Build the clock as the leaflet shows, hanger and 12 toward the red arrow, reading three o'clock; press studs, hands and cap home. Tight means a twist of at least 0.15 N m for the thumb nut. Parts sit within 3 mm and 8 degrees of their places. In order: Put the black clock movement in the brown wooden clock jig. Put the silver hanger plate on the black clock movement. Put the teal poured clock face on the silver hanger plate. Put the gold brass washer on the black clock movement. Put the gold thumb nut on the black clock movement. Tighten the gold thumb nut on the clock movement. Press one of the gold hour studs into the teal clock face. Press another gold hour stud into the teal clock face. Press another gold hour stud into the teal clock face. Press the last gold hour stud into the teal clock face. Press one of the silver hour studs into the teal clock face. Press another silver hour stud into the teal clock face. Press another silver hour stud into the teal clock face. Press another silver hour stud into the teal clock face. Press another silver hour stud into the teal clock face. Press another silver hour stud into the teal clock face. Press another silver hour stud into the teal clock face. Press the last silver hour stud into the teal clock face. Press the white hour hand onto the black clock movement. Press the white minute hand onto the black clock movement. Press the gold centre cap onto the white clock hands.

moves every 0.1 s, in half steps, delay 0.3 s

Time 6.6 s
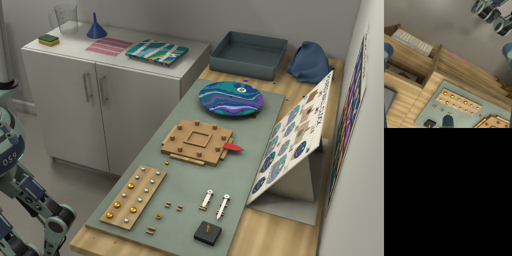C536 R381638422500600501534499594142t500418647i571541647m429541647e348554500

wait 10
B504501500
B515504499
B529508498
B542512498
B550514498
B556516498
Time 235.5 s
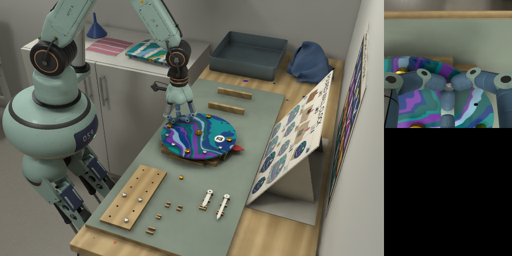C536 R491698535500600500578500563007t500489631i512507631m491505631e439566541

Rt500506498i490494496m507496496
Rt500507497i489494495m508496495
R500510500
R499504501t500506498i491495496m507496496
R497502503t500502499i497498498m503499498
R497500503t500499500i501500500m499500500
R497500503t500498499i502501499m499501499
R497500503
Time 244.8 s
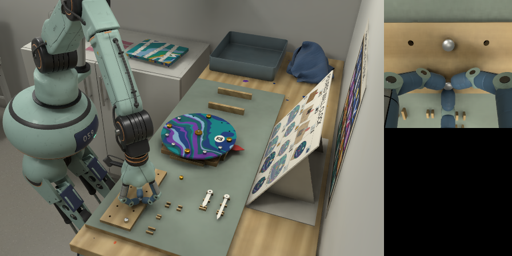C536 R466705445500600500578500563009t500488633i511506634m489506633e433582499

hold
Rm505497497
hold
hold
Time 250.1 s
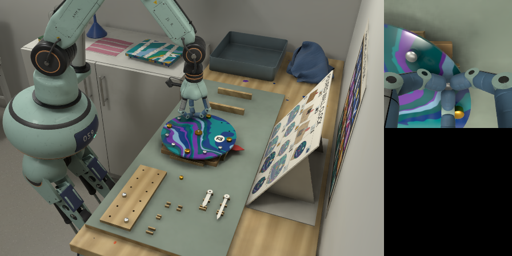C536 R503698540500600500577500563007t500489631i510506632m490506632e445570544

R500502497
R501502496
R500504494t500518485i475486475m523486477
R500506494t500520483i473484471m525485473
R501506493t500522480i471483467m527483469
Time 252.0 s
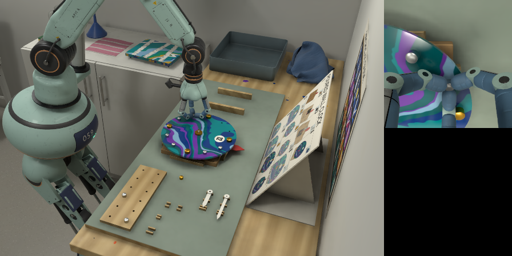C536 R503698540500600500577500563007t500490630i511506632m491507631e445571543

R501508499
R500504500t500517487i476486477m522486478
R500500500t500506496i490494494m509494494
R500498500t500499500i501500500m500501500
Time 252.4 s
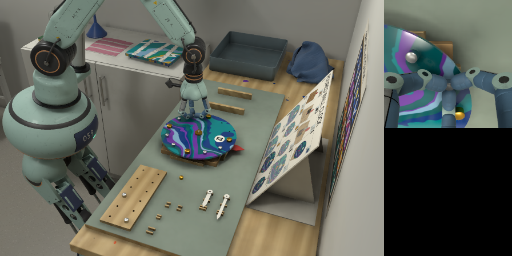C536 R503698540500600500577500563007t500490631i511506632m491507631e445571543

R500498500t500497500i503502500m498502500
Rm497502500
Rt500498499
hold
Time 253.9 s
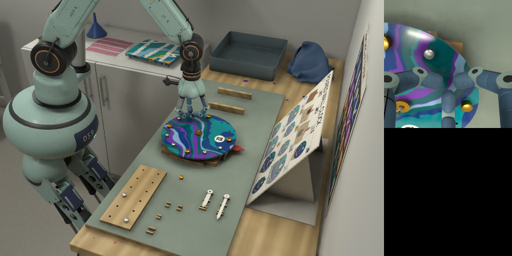C536 R499694534500600500577500563015t500484632i514508633m487508632e440567541

R450500407
R449500409
R452500412
R452500409
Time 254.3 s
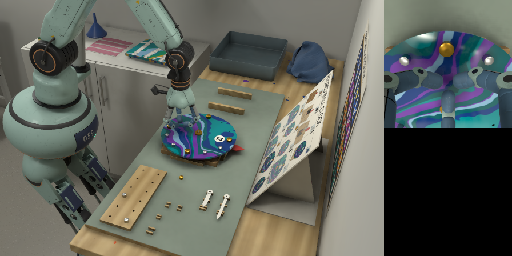C536 R489693516500600501577500563015t500484632i514508633m487508632e435565534

R452500409
R451500410
R451500410
R453500410
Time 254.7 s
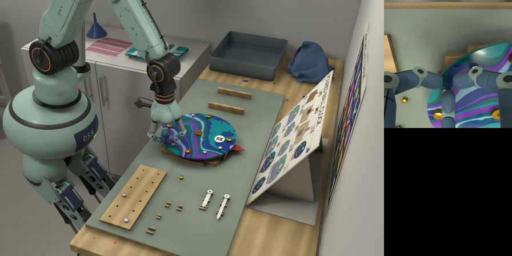C536 R478693496500600501577499563015t500484632i514508633m487508632e431565526

R452500412
R452500412
R453502416
R458502420
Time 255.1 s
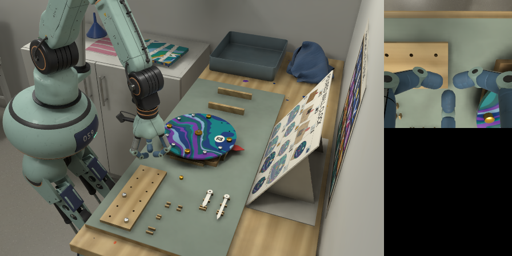C536 R469693479500600501577499563015t500484632i514508633m487508632e429566520

R462502430
R469504442497500500500
R478508459
R484510473
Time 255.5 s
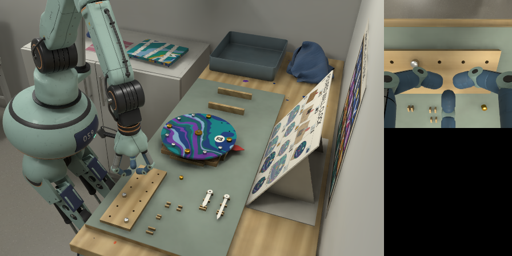C536 R458694458500600501577499563015t500484632i514508633m487508632e425570509

R491508486
hold
hold
hold
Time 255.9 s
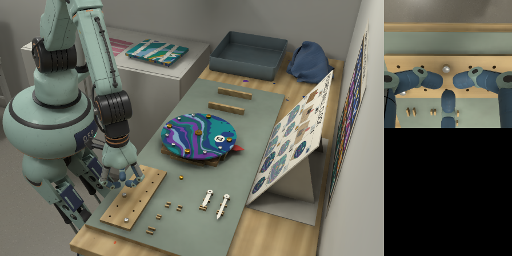C536 R453695450501600500577499563015t500484632i514508633m487508632e425572505

hold
R503510500
R504524501
R504534501499502501500
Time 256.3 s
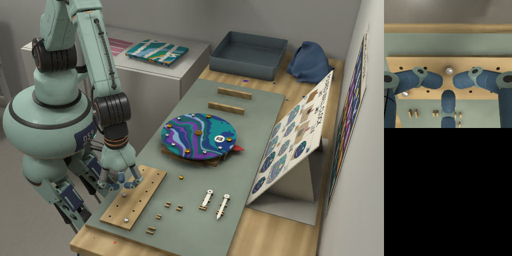C536 R453695450500600500577500563015t500484632i514508633m487508632e425572505

R501538501
R500532500500500500500
R500522500
R500510500
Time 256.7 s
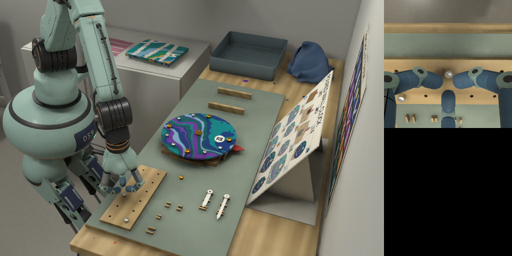C536 R454701450500600500578500563015t500484632i514508633m487508632e427575502

hold
hold
Rt500505500i496498500m503497500
hold
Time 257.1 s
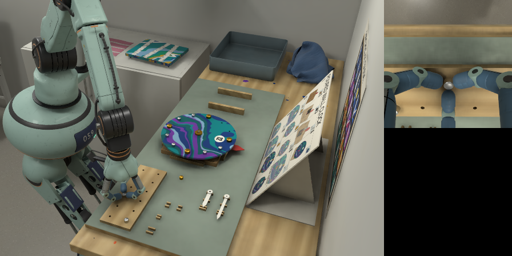C536 R454705450500600500578500563015t500484632i514508633m487508632e428577501

Ri496498500m504498500
Rt500504501i495497500m504498501
Rt500500499i498499498m502499499
Rt500502498i496497496m504498497
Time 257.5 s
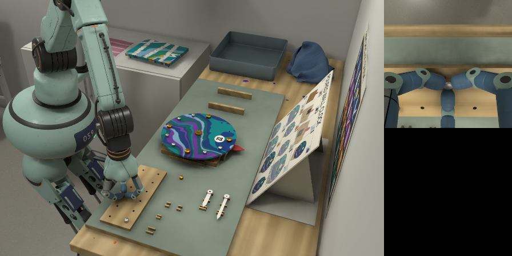C536 R454705450500600500578500563009t500488632i511506633m489506632e428577501

Rm504498496
R500502500m503498497
hold
Rt500503498i495498497m503497497
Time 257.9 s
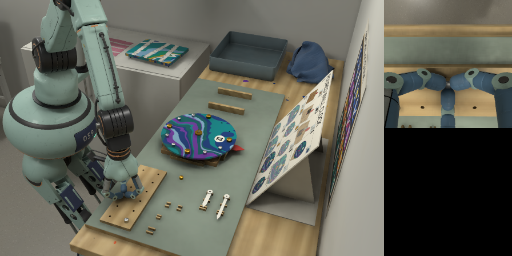C536 R454705450500600500578500563007t500489632i510506632m490506632e428577501

hold
hold
R500494500
R500482500
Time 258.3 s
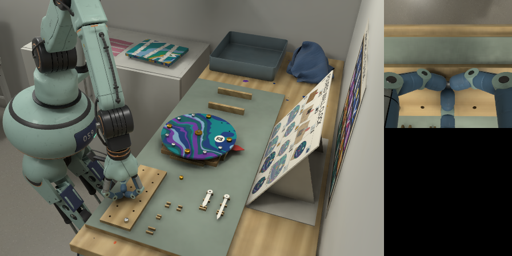C536 R454705450500600500578500563007t500489632i510506632m490505631e428577501

R503466503
R507454510
R522452524
R537454542
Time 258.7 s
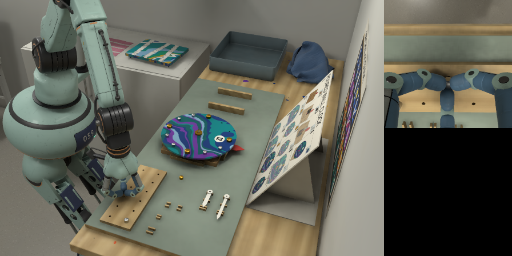C536 R454701450500600500578500563007t500489632i510506632m489505631e427574503

R553468560
R563484573
R570494577
R573498579
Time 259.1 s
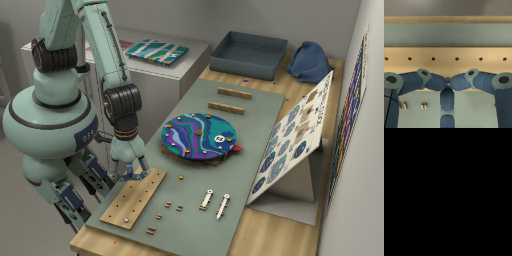C536 R462691459500600499578501563007t500489632i510506632m489505631e427569512

R571500580
R571500580i496497497m504499498
R571500580
R572500581
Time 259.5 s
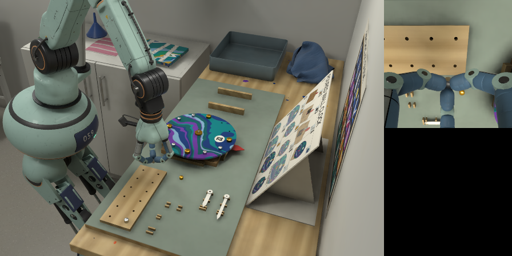C536 R475691474499600499578501563007t500489632i510506632m489505631e430568518

R572500578
R570502577
R569502578
R571500580
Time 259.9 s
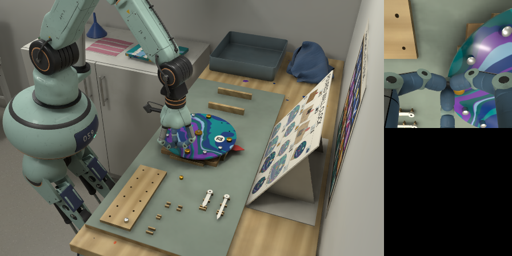C536 R493691493499600499578501563007t500489632i510506632m490505631e438569526

R571500580
R569500578503500497500
R566500575
R562500568
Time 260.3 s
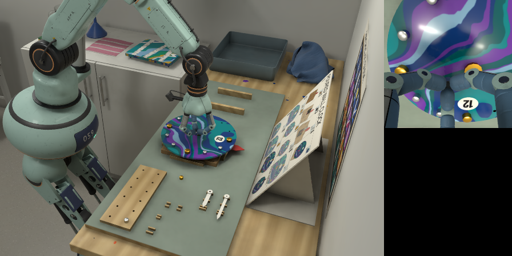C536 R508691510499600499578502563007t500489632i510506632m490505631e445573532

R553502560
R545504549
R533506535
R522508524
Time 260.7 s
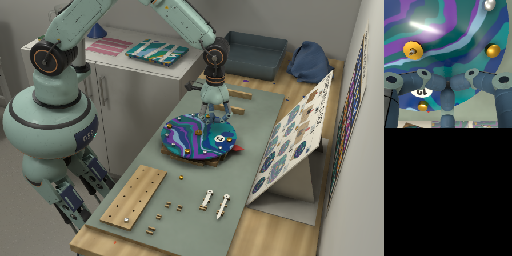C536 R521691524500600500578500563007t500489632i510506632m490505631e451576537

R510506513
R504502504
hold
hold
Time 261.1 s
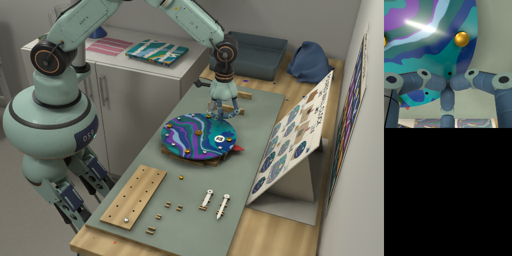C536 R527692531500600500578500563007t500489632i510506632m490505631e456581540

R499504499
R500506497
R501510499
R500512500
R500514500
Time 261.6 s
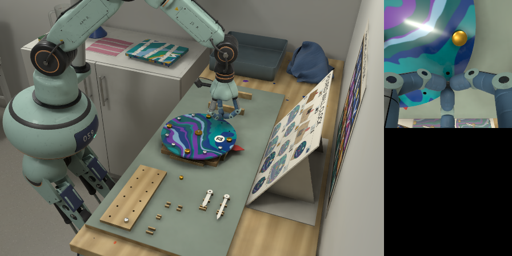C536 R527693531500600500578500563007t500489632i510506632m490505631e456581540

R500512500
R500510500
R500508500
Rt500502499i498497499m502500499
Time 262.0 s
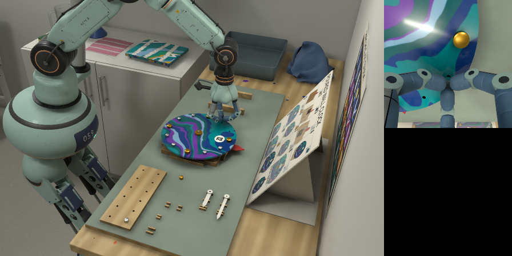C536 R527695531500600500578500563007t500489632i510506632m490505631e457582540

Rm502499499
R500504500i497497498m503499498
Rt500503498m503498498
Rt500505497i493495496m507496496
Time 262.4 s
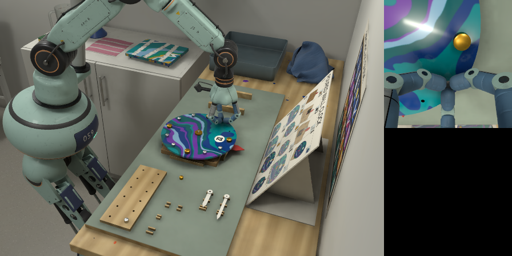C536 R527696531500600500578500563007t500489631i510505632m490506632e457583540

Rt500512491i484490486m516491487
Rt500520483i475485473m524486474
Rt500522480i472484468m527484469
hold
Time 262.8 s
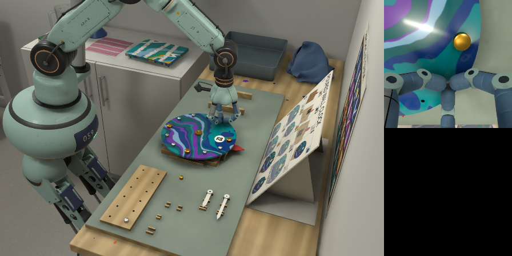C536 R527696531500600500578500563006t500489631i510505632m490506632e457583540

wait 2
R499504499
R497504497
R497506497
R496506496
R496508496
R496510496
R496514496
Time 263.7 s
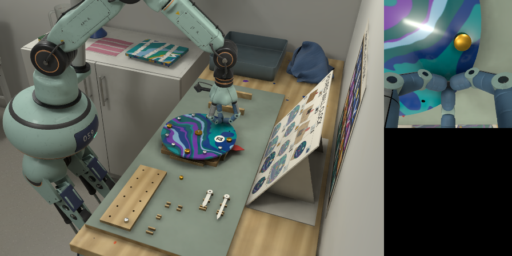C536 R527696531501600500578499563006t500490631i510506632m490506632e457582540

R496516496
R496520496
R496524499
R496528499
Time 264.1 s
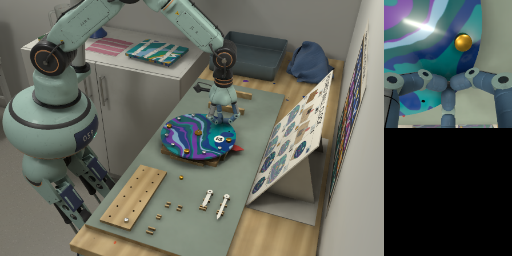C536 R527697531501600500578499563006t500490631i510506632m490506632e457582540

R497530497
hold
hold
R497522497
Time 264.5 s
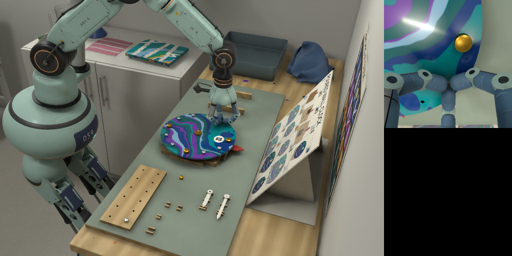C536 R527697531501600500578499563007t500490631i510506632m490507631e457583540

R500516500
R501510501
R501504501t500517486i477487477m523487478
R501502501t500506496i490495494m509495494
R503500503t500499500i500501500m500501500
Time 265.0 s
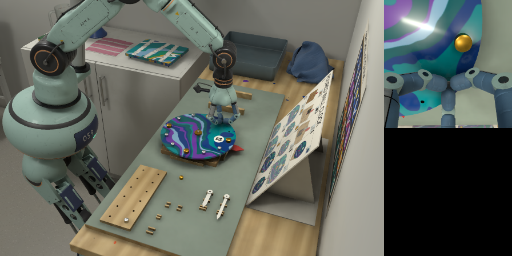C536 R527697531501600500578499563007t500490631i510506632m490506632e457583540

Rt500497500i503502500m497502500
Rt500497499
hold
Rt500498500
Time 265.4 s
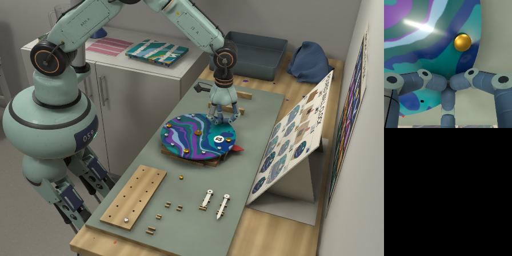C536 R527697531500600500578500563006t500489632i510505632m490506632e457583540

Rt500498501i501501500
Rm499500500
R500498500
R499488499t500499501m499500501
R497478494
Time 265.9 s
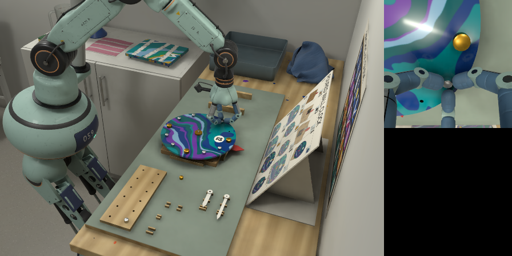C536 R527697531500600500578500563014t500485632i513508632m487508632e457583540

R487478479
R474482461
R461488443
R454492430
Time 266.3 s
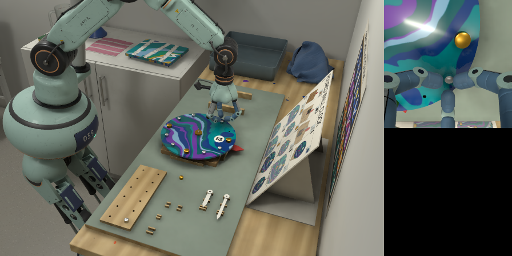C536 R527694530500600500578500563015t500484633i513508632m486508633e456581540

R448498422
R445500416499500501500
R444500415
R444500415
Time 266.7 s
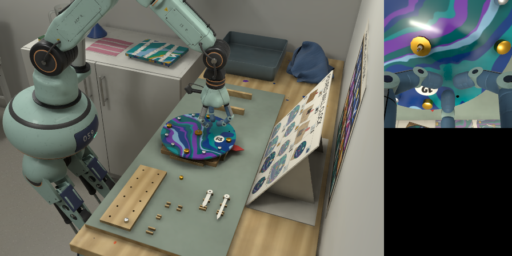C536 R518691517501600500578499563016t500484633i513508632m486508633e451577535

R444500415
R443500412
R443500412
R442500413
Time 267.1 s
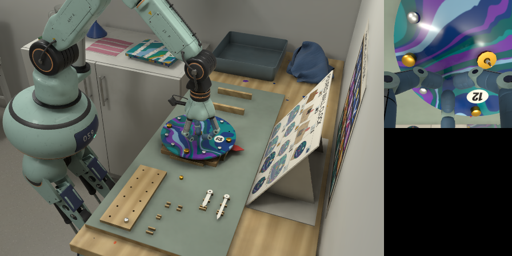C536 R504691496500600500578500563016t500484633i513508632m486508633e443574526

R442500413
R444500415
R445500416
R442500413499500501500
